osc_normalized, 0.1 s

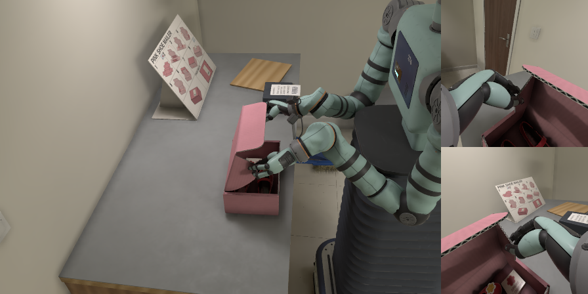R 463 -53 177, 77 32 -56, 38 -92 0, 0, tips 14 32 104, 17 47 106, 3 44 105. L 466 159 177, 76 -34 -56, -41 -91 -1, 0, tips 14 -33 105, 20 -48 107, 4 -44 105. Base. Camera 419 962 937, 13 -75 -64, -99 -10 -8

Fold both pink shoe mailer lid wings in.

[-0.047, -0.005, -0.059, 0.016, -0.046, 0.011, 1.00, 0.000, 0.000, 0.000, 0.000, 0.000, 0.000, 0.000, 0.000, 0.000, -0.044, 0.007, -0.057, -0.017, -0.052, -0.009, 1.00, 0.000, 0.000, 0.000, 0.000, 0.000, 0.000, 0.000, 0.000, 0.000, 0.000, 0.000, 0.000]
